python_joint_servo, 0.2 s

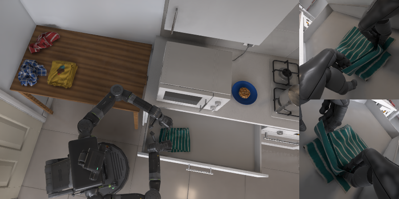R joints 96 14 -96 92 49 -75 82, 571 27 798, 0 1 -100, 100 5 1, 0, tips 16 42 123, 23 55 127, 3 46 124, -13 47 122, -28 49 109. L joints 86 44 -73 93 74 -61 10, 597 160 836, -1 0 -100, -79 61 1, 31, tips 15 -24 124, 21 -70 125, 4 -69 126, -12 -70 121, -28 -73 109. Torso joints 179. Base. Camera 329 -145 2441, 12 32 -94, 97 -23 5
right.servo_j([1.684, 0.251, -1.673, 1.600, 0.864, -1.309, 1.434])
right.gripper.move(0.000)
right.move_thumb(0.016, 0.042, 0.123)
right.move_index(0.023, 0.055, 0.127)
right.move_middle(0.003, 0.046, 0.124)
right.move_ring(-0.013, 0.047, 0.122)
right.move_little(-0.028, 0.049, 0.109)
left.servo_j([1.501, 0.772, -1.276, 1.619, 1.300, -1.073, 0.179])
left.gripper.move(0.031)
left.move_thumb(0.015, -0.024, 0.124)
left.move_index(0.021, -0.070, 0.125)
left.move_middle(0.004, -0.069, 0.126)
left.move_ring(-0.012, -0.070, 0.121)
left.move_little(-0.028, -0.073, 0.109)
torso.move(0.179)
base.move(0.000, 0.000, 0.000)

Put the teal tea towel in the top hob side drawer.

right.servo_j([1.681, 0.253, -1.678, 1.601, 0.865, -1.315, 1.431])
right.move_thumb(0.020, 0.075, 0.105)
right.move_index(0.018, 0.027, 0.114)
right.move_middle(0.005, 0.039, 0.120)
right.move_little(-0.028, 0.050, 0.109)
left.servo_j([1.495, 0.775, -1.276, 1.617, 1.293, -1.065, 0.173])
left.gripper.move(0.030)
left.move_thumb(0.015, -0.023, 0.124)
left.move_middle(0.003, -0.067, 0.125)
left.move_ring(-0.012, -0.070, 0.122)
